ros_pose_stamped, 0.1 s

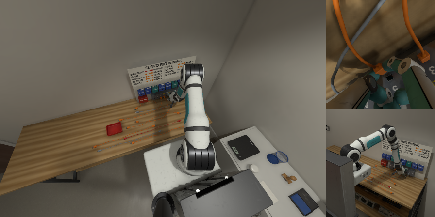R 705 -169 42, 66 1 -75, 75 0 66, 38, tips 0 28 100, 15 -3 147, 16 22 108, -15 20 107, -11 -1 145. Camera 11 162 950, 53 -18 -83, -33 -95 0
pose: {position: {x: 0.7047, y: -0.1686, z: 0.0419}, orientation: {x: 0.662, y: 0.662, z: 0.250, w: 0.245}}
gripper: {position: 0.0378}
thumb: {thumb_x: 0.0000, thumb_y: 0.0282, thumb_z: 0.0998}
index: {index_x: 0.0152, index_y: -0.0028, index_z: 0.1472}
middle: {middle_x: 0.0161, middle_y: 0.0216, middle_z: 0.1079}
ring: {ring_x: -0.0153, ring_y: 0.0205, ring_z: 0.1074}
little: {little_x: -0.0108, little_y: -0.0014, little_z: 0.1453}

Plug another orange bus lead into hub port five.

pose: {position: {x: 0.7069, y: -0.1707, z: 0.0459}, orientation: {x: 0.663, y: 0.660, z: 0.264, w: 0.233}}
gripper: {position: 0.0380}
thumb: {thumb_x: 0.0000, thumb_y: 0.0282, thumb_z: 0.0997}
index: {index_x: 0.0030, index_y: -0.0014, index_z: 0.1409}
middle: {middle_x: 0.0161, middle_y: 0.0217, middle_z: 0.1079}
ring: {ring_x: -0.0154, ring_y: 0.0206, ring_z: 0.1074}
little: {little_x: -0.0004, little_y: -0.0014, little_z: 0.1394}
